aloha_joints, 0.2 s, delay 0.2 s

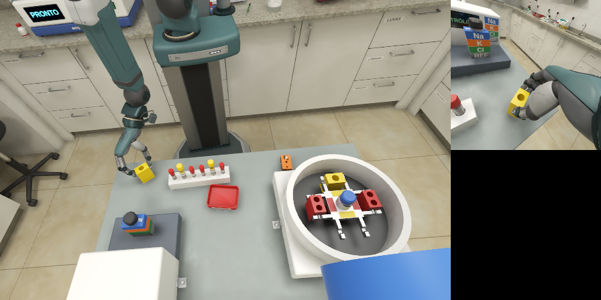R joints 31 46 135 -45 36, 456 -205 60, 35 20 -91, 50 -86 1, 41, tips 15 18 124, 24 74 125, 7 73 125. Torso joints 708. Base. Camera 900 64 669, -60 2 -80, 15 99 -8
[0.550, 0.808, 2.364, -0.789, 0.634, 0.42, 0.015, 0.018, 0.124, 0.024, 0.074, 0.125, 0.007, 0.073, 0.125, 0.708, 0.000, 0.000, 0.000]

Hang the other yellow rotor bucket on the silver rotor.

[0.558, 0.878, 2.393, -0.977, 0.842, 0.27, 0.015, 0.023, 0.123, 0.024, 0.071, 0.125, 0.006, 0.069, 0.124, 0.708, 0.000, 0.000, 0.000]
